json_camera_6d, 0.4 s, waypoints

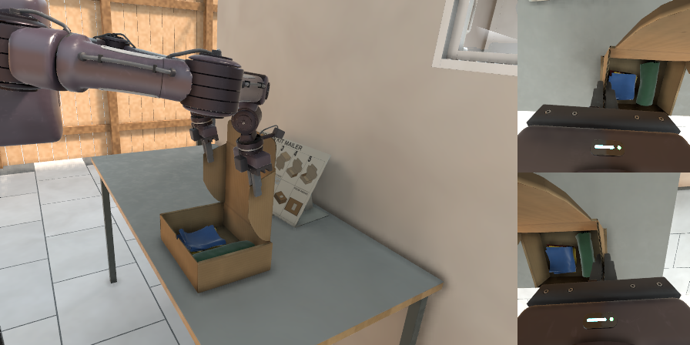R -7 50 998, 11 89 45, 56 32 -76, 3. L -165 -48 1234, 12 89 44, 49 33 -80, 3. Base. Camera 1461, 6 -94 -34
{"right": {"position": [-0.007, 0.050, 0.998], "rotation": [0.819, -0.333, 0.467, 0.563, 0.317, -0.763], "gripper": 0.003}, "left": {"position": [-0.165, -0.048, 1.234], "rotation": [0.861, -0.309, 0.404, 0.495, 0.328, -0.805], "gripper": 0.003}, "base": [0.000, 0.000, 0.000]}

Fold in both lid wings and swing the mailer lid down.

{"right": {"position": [-0.011, 0.047, 1.006], "rotation": [0.888, -0.287, 0.360, 0.445, 0.335, -0.830], "gripper": 0.003}, "left": {"position": [-0.161, -0.046, 1.228], "rotation": [0.786, -0.351, 0.509, 0.610, 0.308, -0.730], "gripper": 0.003}, "base": [0.000, 0.000, 0.000]}
